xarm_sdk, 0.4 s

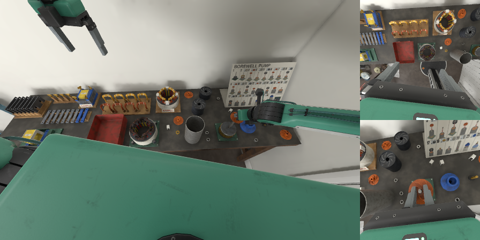R 512 -233 212, 49 13 -86, 27 -96 0, 19. L 460 385 525, 0 0 -100, 0 -100 0, 110. Base. Camera 121 12 748, 49 9 -86, 18 -98 0
right.set_servo_cartesian([511.9, -233.5, 211.8, 179.8, -30.6, 15.7])
right.set_gripper_position(146)
left.set_servo_cartesian([460.2, 385.0, 525.4, 179.9, 0.1, 0.1])
left.set_gripper_position(850)
base.move(0.0, 0.0, 0.0)

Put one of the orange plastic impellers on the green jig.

right.set_servo_cartesian([511.2, -233.4, 147.9, 179.9, -30.4, 15.7])
right.set_gripper_position(74)
left.set_servo_cartesian([459.8, 385.0, 525.5, 179.9, 0.0, 0.1])
base.move(0.0, -0.2, 0.0)
